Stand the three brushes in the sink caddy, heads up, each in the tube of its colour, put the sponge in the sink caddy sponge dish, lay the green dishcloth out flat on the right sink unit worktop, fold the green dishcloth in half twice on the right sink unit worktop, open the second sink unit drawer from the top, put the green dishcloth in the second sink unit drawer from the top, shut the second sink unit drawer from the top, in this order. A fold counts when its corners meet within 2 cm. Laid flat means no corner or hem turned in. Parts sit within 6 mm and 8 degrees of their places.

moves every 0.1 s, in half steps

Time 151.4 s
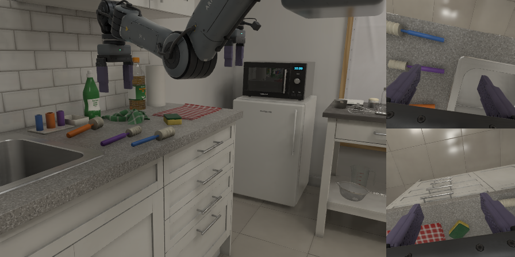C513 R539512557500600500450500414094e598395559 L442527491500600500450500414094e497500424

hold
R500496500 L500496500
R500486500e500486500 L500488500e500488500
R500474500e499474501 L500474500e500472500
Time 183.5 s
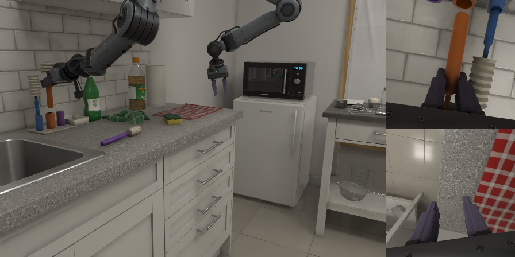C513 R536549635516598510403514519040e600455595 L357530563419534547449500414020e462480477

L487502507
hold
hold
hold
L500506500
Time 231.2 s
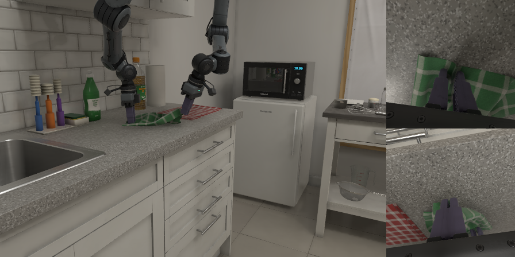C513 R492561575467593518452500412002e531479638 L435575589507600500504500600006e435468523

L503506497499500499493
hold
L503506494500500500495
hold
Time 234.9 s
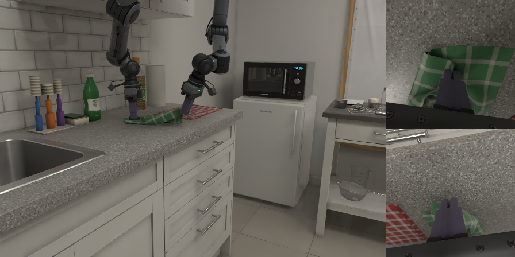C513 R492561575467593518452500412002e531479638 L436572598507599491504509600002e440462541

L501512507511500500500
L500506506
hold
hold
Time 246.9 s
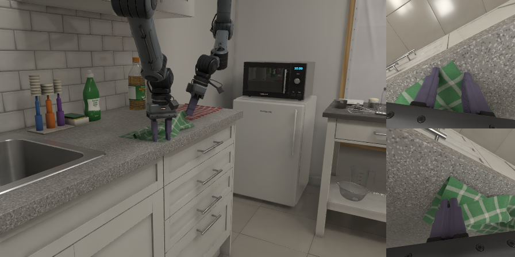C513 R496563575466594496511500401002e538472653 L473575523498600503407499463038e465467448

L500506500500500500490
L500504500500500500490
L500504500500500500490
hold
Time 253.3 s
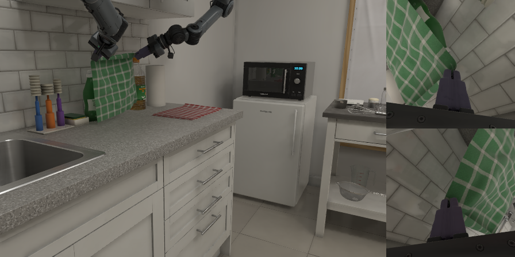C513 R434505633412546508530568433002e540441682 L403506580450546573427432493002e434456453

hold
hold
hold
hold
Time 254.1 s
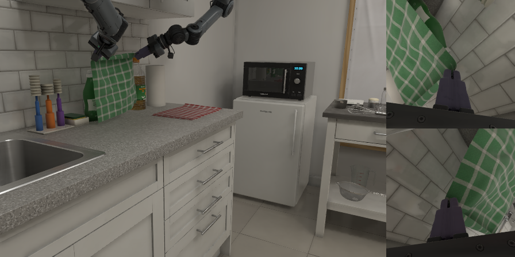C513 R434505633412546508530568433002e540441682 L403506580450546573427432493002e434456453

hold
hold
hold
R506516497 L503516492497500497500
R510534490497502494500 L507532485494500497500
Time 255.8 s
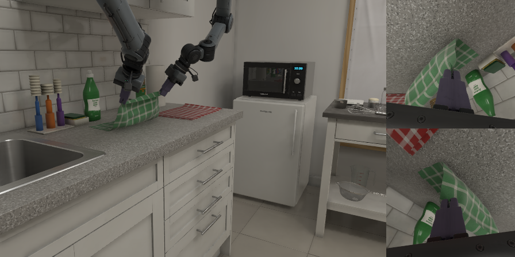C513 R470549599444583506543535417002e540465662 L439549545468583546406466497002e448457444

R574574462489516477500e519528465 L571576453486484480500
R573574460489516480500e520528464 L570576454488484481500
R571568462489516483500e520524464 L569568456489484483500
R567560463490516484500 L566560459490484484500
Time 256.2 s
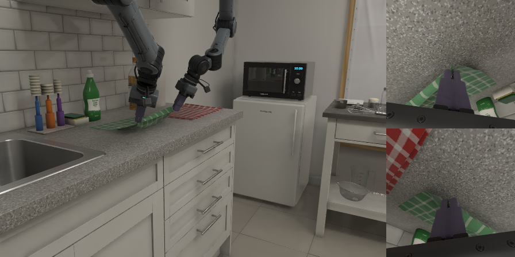C513 R483562592455589504538524411002e543469656 L452562538474589538403476489002e454461445

R563548467492514486500 L561548460490486487500
R558536471495512489500 L554536461492488489500
R546524478496510493500 L541524471494490491500
R530514485497506494500 L527516479
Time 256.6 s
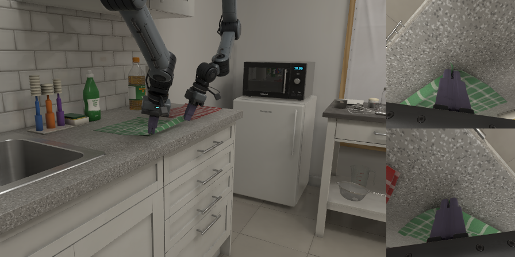C513 R495570585461592503532517407002e547473650 L463570531479592532403484482002e460464446

R517508495499504496500 L513508487497496497500
hold
hold
hold
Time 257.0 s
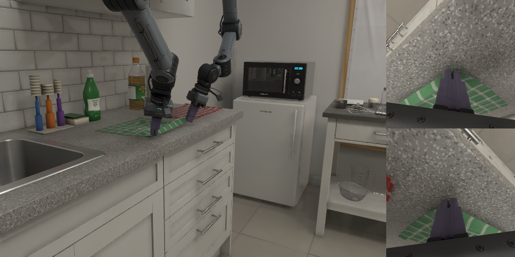C513 R496571584462593503531515406002e548473649 L465571530479593531403485480002e460464446

R504500501501502499522 L500502494497500500522
hold
hold
L501500496
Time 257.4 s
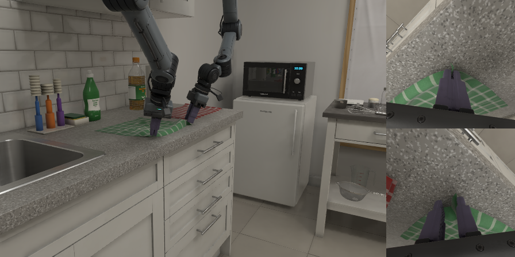C513 R497571585462593504530516406024e548473649 L465571530479593530403484481006e460464446

hold
L501500499500500500500
L501498499
R504492499 L504490496
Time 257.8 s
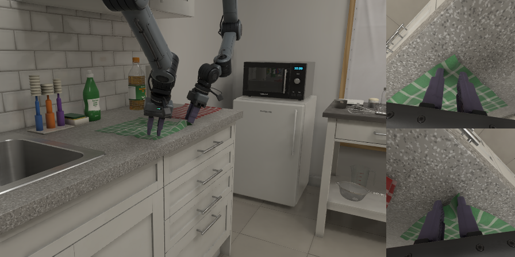C513 R497571584463593504530516406024e548473649 L465571529479593530403484481024e460463445

R507480499 L504480493
R508466500500496497500 L502466493499504499500
R503454500503494494514e491490520 L496454496496510499514
R486454503509488492500 L477456505494518497500
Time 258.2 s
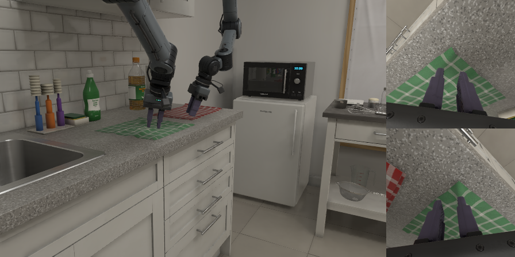C513 R498563584465594504534516407024e548471652 L465563528482594530402485486024e458460442

R469462505513482487500 L464468515490526496500
R453472509516478485500 L454478525489530494500
R449480511514476483500 L453484529489534494500e449496522
R446484513512474483500 L449488527487534496500
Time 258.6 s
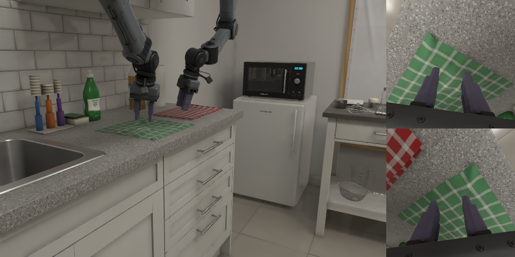C513 R488557586475596509551521417038e543471653 L455558534491596525401488511038e448457443

R447486518507472485500 L449490527486534494500
R452488522502470484500 L451490528487534493500
R456492526496470484500e558520439 L449490527487534493500
R460494530492470489500e548522429 L449490525486532494500
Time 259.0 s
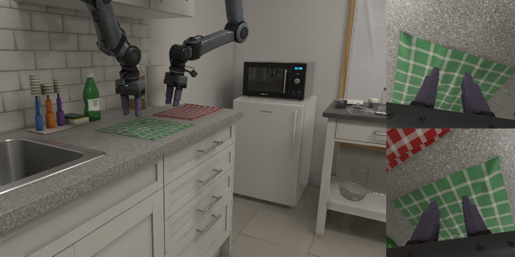C513 R477555591485599505571514431038e553475644 L443555539501599516407494537038e440460453

R461494538487470490500e535526413 L453488526489530494500
R470498538487472490500e520528394 L467492518492522494500
R474498534487476490500 L477496511494514497500
R483500525490482493500 L490500504496506499500
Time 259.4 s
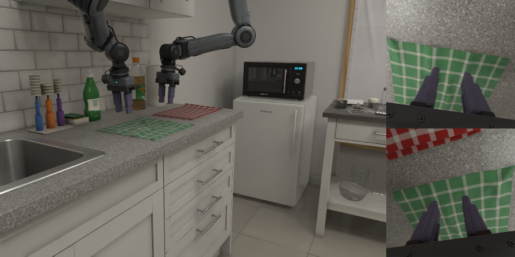C513 R471554598492599492584502446038e558481622 L437554543505599511414499550038e434462462

R488500517494488494500 L497500503
R494498508
R496498501500498500500
hold
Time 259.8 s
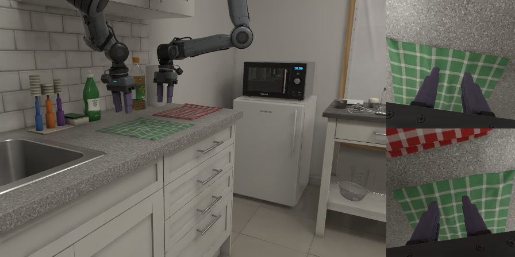C513 R470554600494599490586500450038e555482615 L437554543506599510413500550038e434463463

hold
R497516494 L501514501
R496534490497500500500 L506534506501502499500
R496558487496500501500 L511558511504502499500
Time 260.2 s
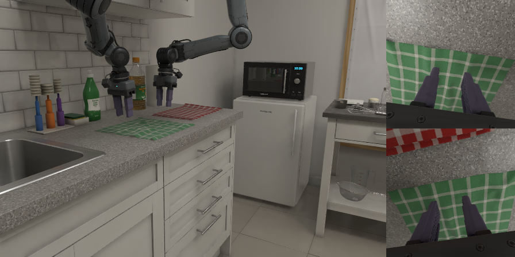C513 R469559599494599489586500450038e554482619 L437559544506599511414500551038e434464464

R495576480496500504500 L511574511506500497500
R496574487497502503500 L511574509
R497558491497502503500 L507560507503500500500
R497536494 L503538503503500500500
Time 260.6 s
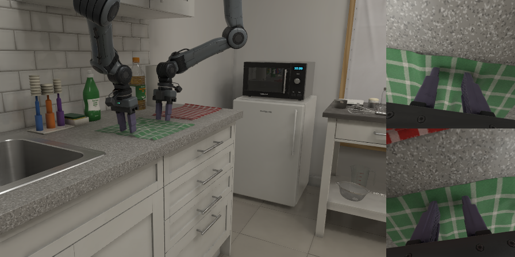C513 R468574596492599487586500449038e548482626 L439575546508599513414500551038e438468469

R500520497 L500518500
L499506501
L500504500
R501506501
R501506501500500500490 L500504500500500500490
R501506501500500500490 L500504500500500500490
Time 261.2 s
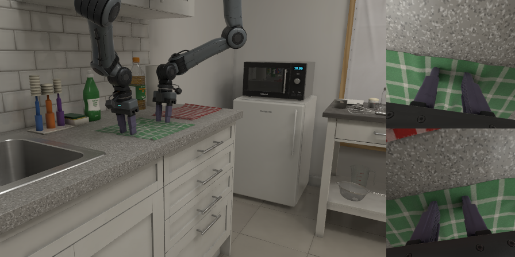C513 R468575595492599487586500449038e548482626 L439575546508599513414500551038e438469469

R501506501500500500490 L500504500500500500490
R503506500500500500490
R503506500500498500490
R503506500500498500490 L501504499500500500490
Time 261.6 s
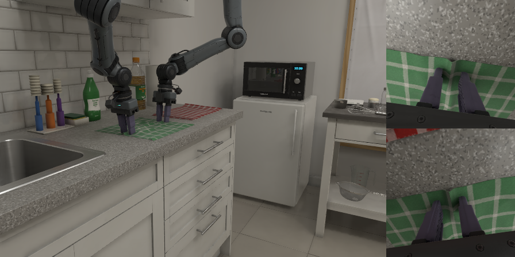C513 R468575596492599487586500449025e548482627 L439575546508599513414500551028e438469469

R503506500500500500490 L501504499500500500490
R504506499500500500491 L501504499500500500491
R504506499500500500491 L501504499500500500491
R503506500499500499491 L501504499500500500495
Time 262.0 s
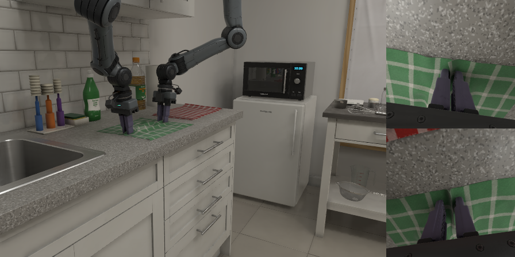C513 R468575596492599487586500449015e548482626 L439575546508599513414500551004e438469469

L501504499500500500495
R503506500500500500495
R503506500500500500495
R503506500
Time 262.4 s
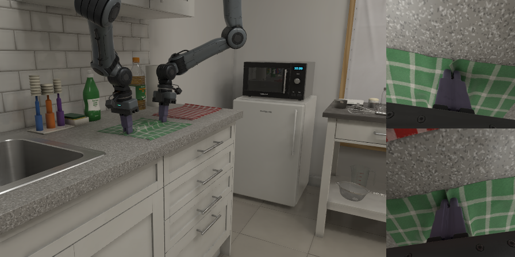C513 R468575595492599487586500449003e548482626 L439575546508599513414500551002e438469469

hold
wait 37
R503490500500500500497 L500490497500500500497
R503470500501500501500 L500470497501500501500
R500440500503500506500 L499440499504498504500
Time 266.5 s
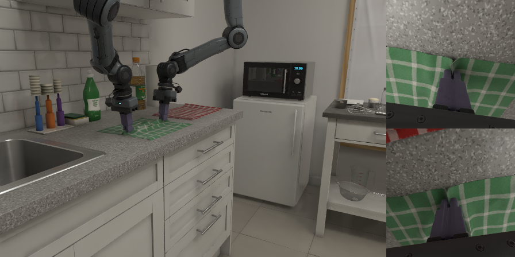C513 R468572595491599487586501449002e549482626 L439572546507599514414499551002e438468468

R497418503507500510505 L494416500507498510505
R493408504512500519500 L492406497510500519500
R489406503517500523500 L487404498514500526500
R489410500517500526500 L487410501515500527500
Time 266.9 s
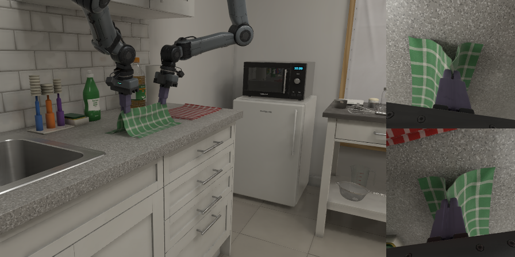C513 R467552596479598495585516450002e557478634 L437552545494598521415484550002e437460456

R489416500517500526500 L487418501515500527500e494454450
R494436503514500520500 L492438500511500523500e494462462
R497460503508500514500 L493458498507498516500
R499480501504500507500 L497478500
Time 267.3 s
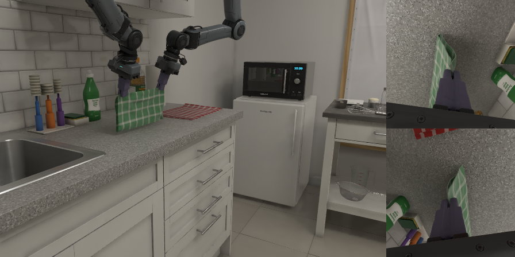C513 R465538596464593505581534452002e550470654 L435538545478593529418467547002e436452448

L499492499501500501500
L499500499
L500502500
hold
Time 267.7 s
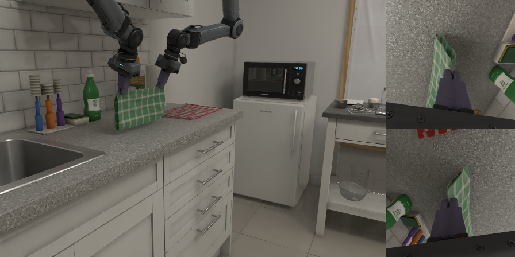C513 R465537596464593505581534453002e549469655 L435537545478593529419466547002e436452447

hold
hold
hold
hold
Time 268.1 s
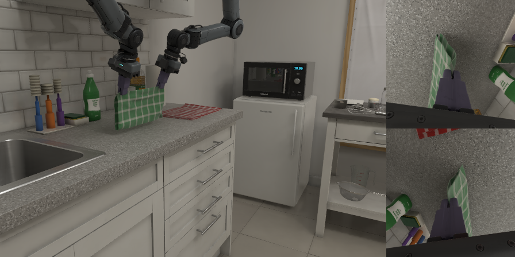C513 R465537596464593505581534453002e549469655 L435537545478593529419466547002e436452447

hold
hold
hold
hold
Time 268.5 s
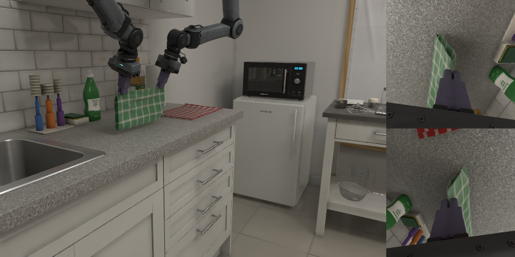C513 R465537596464593505581534453002e549469655 L435537545478593529419466547002e436452447

hold
hold
hold
hold
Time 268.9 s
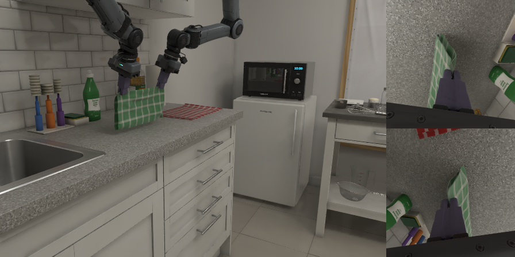C513 R465537596464593505581534453002e549469655 L435537545478593529419466547002e436452447

hold
hold
hold
hold
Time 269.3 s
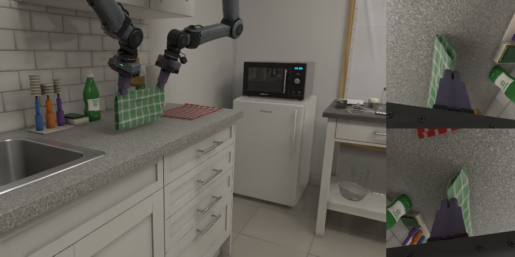C513 R465537596464593505581534453002e549469655 L435537545478593529419466547002e436452447

hold
hold
hold
hold
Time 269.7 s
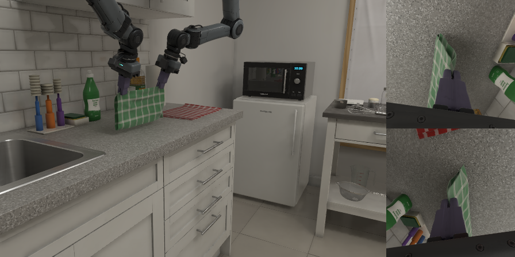C513 R465537596464593505581534453002e549469655 L435537545478593529419466547002e436452447

R507510496 L509510494
R517520489 L520520489
R536532479 L537532481501500501500
R549540470501500504500e457492516 L548540475501500504500
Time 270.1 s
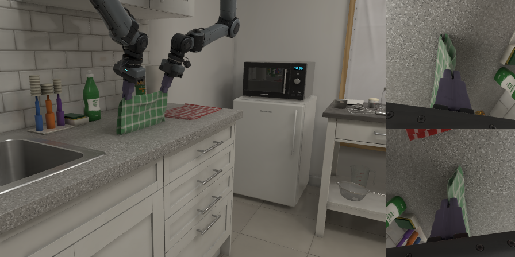C513 R470542593463593505581535453002e545468658 L441542542477593530419465547002e438452446

R554540470504500507500e446500505 L556540468504500507500
R554536470506500509500 L554534467507500510500
R556540468507500510500e450526465 L553538465507500513500
R564550466510500513500e471540439 L561550463507500516500
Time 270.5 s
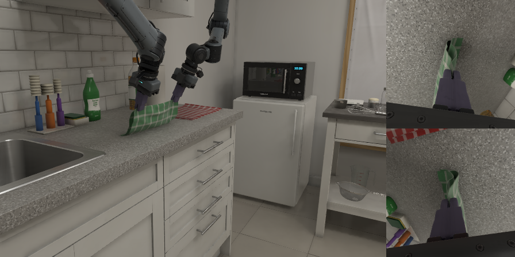C513 R483551585456590509578542455002e534470656 L453551535471589534422457545002e444456445

R568558464510500516500e507546421 L569558459508500517500
R566562461510500516500e551542415 L567564460510500516500
R561564463508502511500e568534418 L561566466507500513500
R554562470506502509500 L553562471504500510500
